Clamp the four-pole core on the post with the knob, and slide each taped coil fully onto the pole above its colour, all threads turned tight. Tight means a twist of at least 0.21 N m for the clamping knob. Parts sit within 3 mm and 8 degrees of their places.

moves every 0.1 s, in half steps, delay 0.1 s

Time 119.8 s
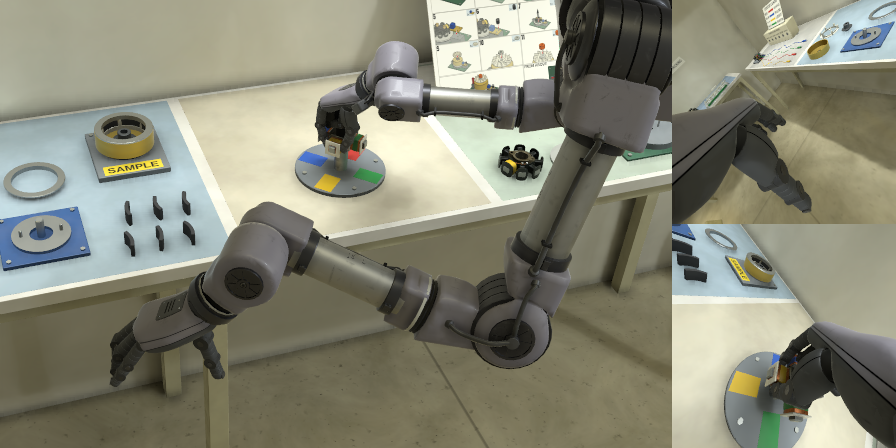C538 R514764641500600500422500563009t515530624i522563625m505545563r488543556l472540550e612711604 L461737470500600500599500487096t515512623i526395624m505394625r484394622l460398603e563709467

hold
hold
R501500503
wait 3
Rt503513496i499488495
Rt501502499i500498499
Rt500499500i500501500
hold
Rt499500500i500501500
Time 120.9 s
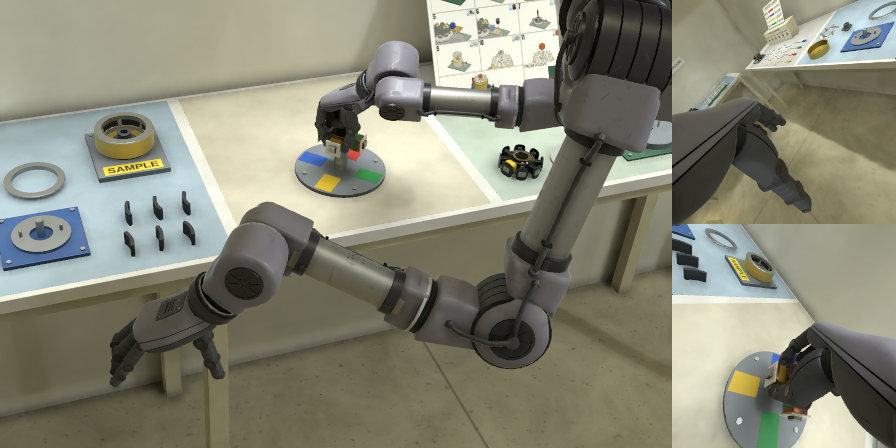C538 R514764641500600500422500563012t515528624i522564625m505545563r488543556l472540550e612711605 L461737471500600500599500487096t515512623i526395624m505394625r484394622l460398603e563709467

Rt500499500
Rt500497500i500504500
Rt500494500i500506500m500499505r500498504l500498504
Rt500495500m500500506r500499505l500499504
Rt500498500m500500506r500499505l500499504
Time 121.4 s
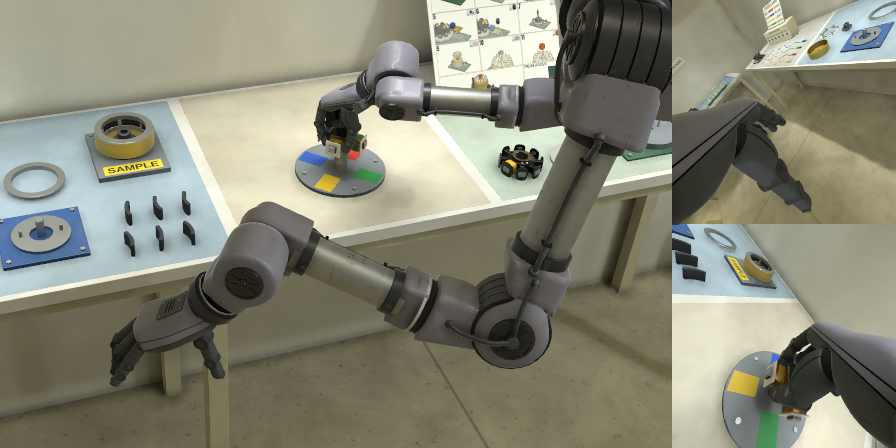C538 R514764642500600500422500563017t515524624i522568625m505544564r488543556l472540551e612711605 L461737471500600500599500487096t515512623i526395624m505394625r484394622l460398603e563709467

Rm500500506r500499505l500499505
Rm500499505r500499505
R500494500r500499504l500499503
R500484500m500500503l500499502
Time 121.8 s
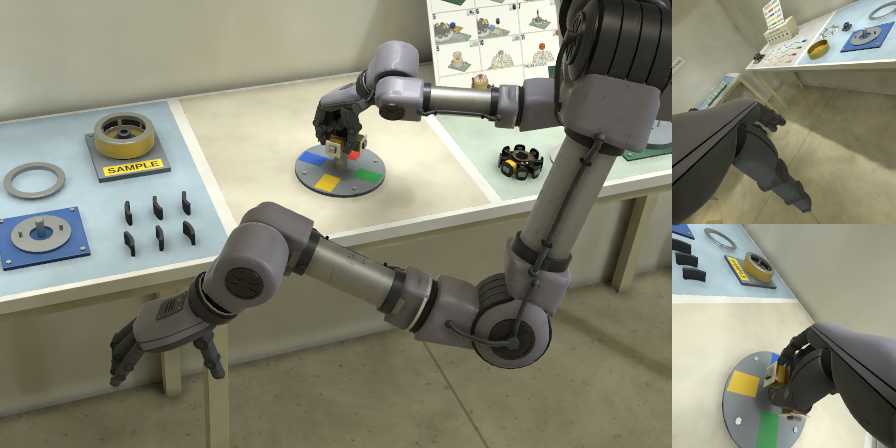C538 R514763642500600500422500563021t515522624i523571625m505544572r489541564l473538558e612711605 L461737471500600500599500487096t515512623i526395624m505394625r484394622l460398603e563709467

R501470503500498500500t500497500i500503500m500500501
R500454504498492499500
R503442514500480500500
R506432533500464500500
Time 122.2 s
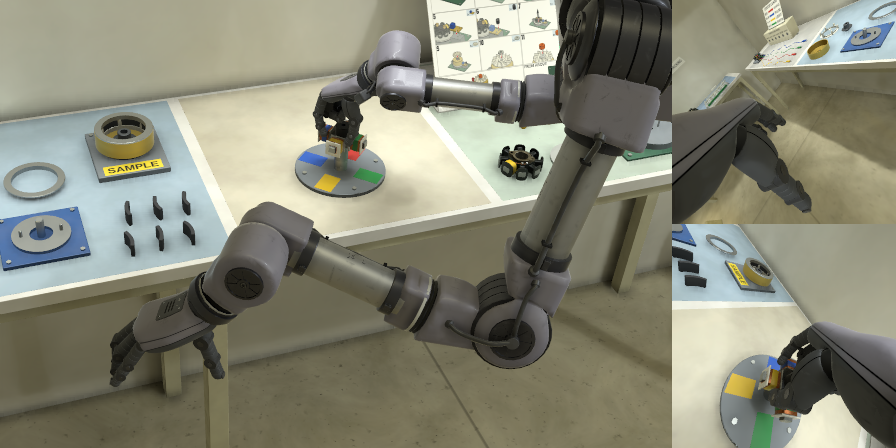C538 R514758642500600500421500561023t515520624i523573625m505543574r489540566l473537560e613711607 L461737470500600500599500487096t515512623i526395624m505394625r484394622l460398603e563709467

R509436551500452500500
R512444570500446500500
R513458577500446500500
R513474573498452499500
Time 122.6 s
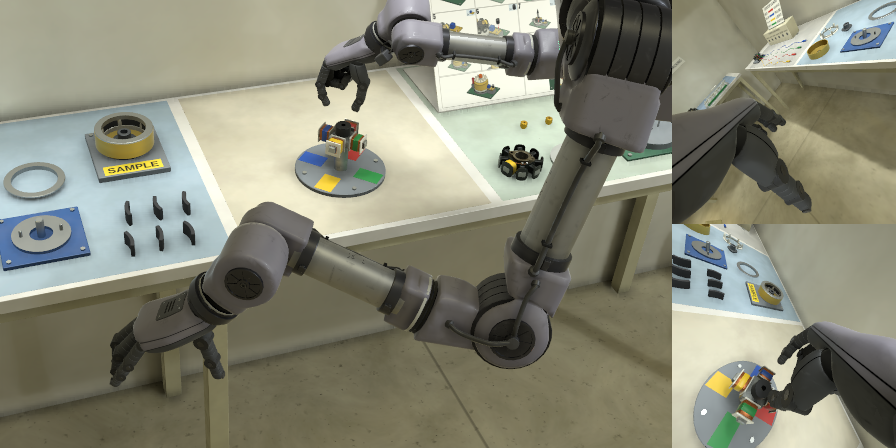C538 R516745651500600501406499533025t515519624i523574625m505543574r489540566l473537560e620700635 L461737471500600500599500487096t515512623i526395624m505394625r484394622l460398603e563709467

R510488559498464499500
R507500540498480499500
R505506524
R502506512
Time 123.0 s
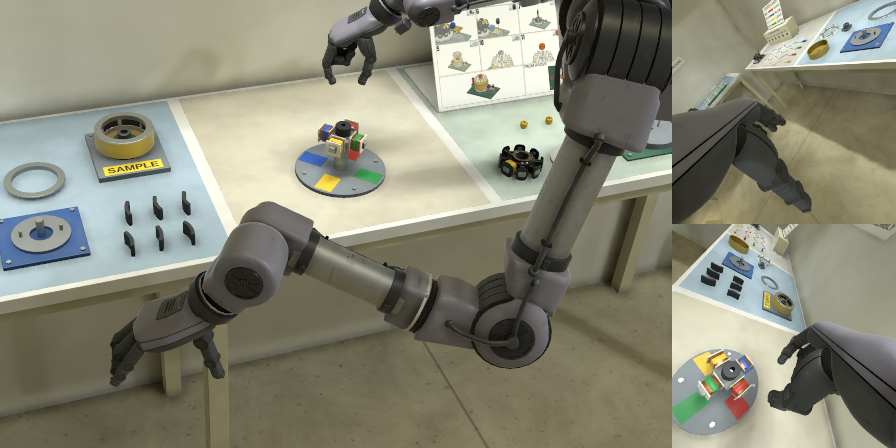C538 R518741664501600500400501507025t515519624i523574625m505543574r489540566l473537560e622677662 L461737471500600500599500487096t515512623i526395624m505394625r484394622l460398603e563709467

hold
hold
hold
hold
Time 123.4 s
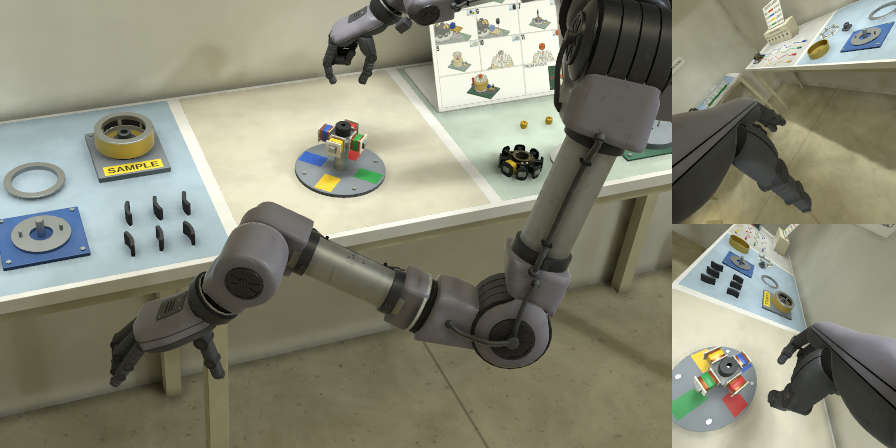C538 R518742666501600500400501507025t515519624i523574625m505543574r489540566l473537560e622676662 L461737471500600500599500487096t515512623i526395624m505394625r484394622l460398603e563709467

hold
hold
hold
hold
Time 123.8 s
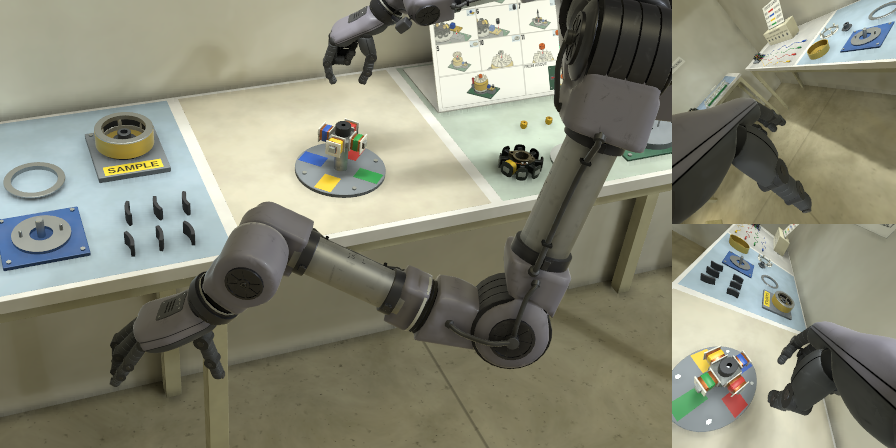C538 R518742665500600500400500507025t515519624i523574625m505543574r489540566l473537560e622676662 L461737471500600500599500487096t515512623i526395624m505394625r484394622l460398603e563709467

hold
hold
hold
hold
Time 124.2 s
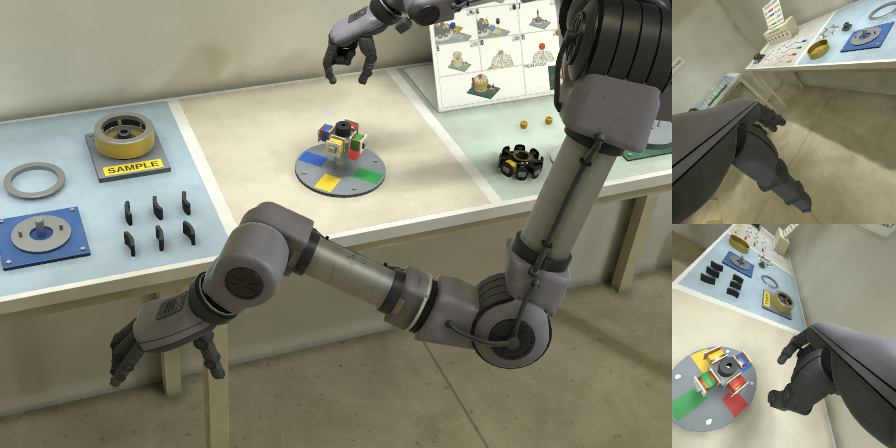C538 R518742665500600500400500507025t515519624i523574625m505543574r489540566l473537560e622676662 L461737471500600500599500487096t515512623i526395624m505394625r484394622l460398603e563709467

done
